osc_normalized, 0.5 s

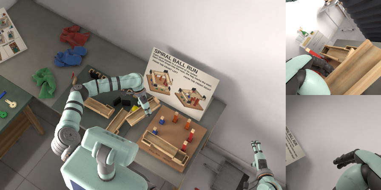R 457 -463 1133, 50 29 -82, 71 41 58, 81, tips 13 -10 103, 18 89 104, 3 90 105. L 488 110 895, -1 1 -100, 37 93 0, 51, tips 13 -7 104, 18 -70 105, 3 -71 105. Base. Camera -203 -299 2501, 42 25 -87, 53 -85 1

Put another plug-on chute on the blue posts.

[0.000, -0.002, -0.001, 0.000, 0.000, 0.000, -1.00, 0.000, 0.000, 0.000, 0.000, 0.000, 0.000, 0.000, 0.000, 0.000, 0.233, -0.506, -0.041, -0.002, -0.007, 0.498, 0.10, 0.000, 0.000, 0.000, 0.000, 0.000, 0.000, 0.000, 0.000, 0.000, 0.000, 0.000, 0.000]
